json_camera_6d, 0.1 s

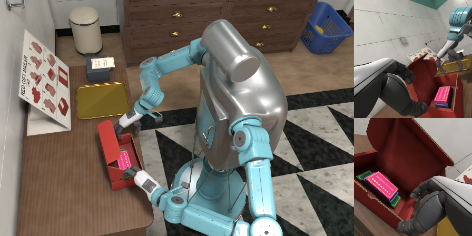R -209 67 1368, -11 63 77, -93 20 -30, 58, tips 15 10 124, 21 83 125, 4 83 125. L -139 214 1174, -36 3 93, 71 66 25, 58, tips 15 -11 124, 21 -83 125, 4 -84 125. Base. Camera 1234, 8 -62 -78
{"right": {"position": [-0.209, 0.067, 1.368], "rotation": [0.344, 0.751, -0.563, -0.932, 0.201, -0.302], "gripper": 0.058, "thumb": [0.015, 0.010, 0.124], "index": [0.021, 0.083, 0.125], "middle": [0.004, 0.083, 0.125]}, "left": {"position": [-0.139, 0.214, 1.174], "rotation": [0.612, -0.748, 0.256, 0.706, 0.663, 0.250], "gripper": 0.058, "thumb": [0.015, -0.011, 0.124], "index": [0.021, -0.083, 0.125], "middle": [0.004, -0.084, 0.125]}, "base": [0.000, 0.000, 0.000]}

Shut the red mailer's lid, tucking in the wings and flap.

{"right": {"position": [-0.215, 0.039, 1.371], "rotation": [0.438, 0.684, -0.583, -0.891, 0.246, -0.381], "gripper": 0.058, "thumb": [0.015, 0.010, 0.124], "index": [0.021, 0.082, 0.125], "middle": [0.004, 0.084, 0.125]}, "left": {"position": [-0.139, 0.214, 1.174], "rotation": [0.611, -0.749, 0.257, 0.707, 0.662, 0.249], "gripper": 0.058, "thumb": [0.015, -0.010, 0.124], "index": [0.021, -0.084, 0.125], "middle": [0.004, -0.084, 0.125]}, "base": [0.000, 0.000, 0.001]}
